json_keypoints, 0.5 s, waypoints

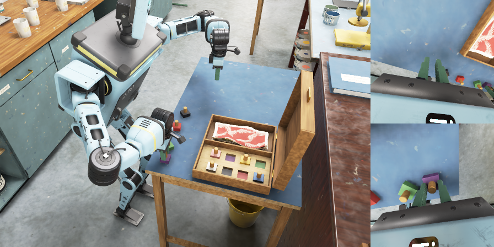R 348 -177 35, 0 0 -100, 14 -99 0, 28. L 415 277 177, 0 0 -100, 26 -97 0, 16. Base. Camera 774 -923 996, -30 68 -67, 91 41 0
{"right": {"points": [348.1, -177.0, 155.0, 344.4, -153.0, 35.0, 351.2, -200.4, 34.9]}, "left": {"points": [414.2, 277.0, 297.1, 419.4, 259.8, 177.1, 410.1, 294.9, 177.2]}, "base": [0.0, 0.0, 0.000]}

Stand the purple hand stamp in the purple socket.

{"right": {"points": [348.3, -177.0, 155.2, 346.0, -161.2, 35.3, 350.4, -192.0, 35.2]}, "left": {"points": [414.5, 277.0, 297.3, 419.7, 259.8, 177.3, 410.4, 294.9, 177.3]}}
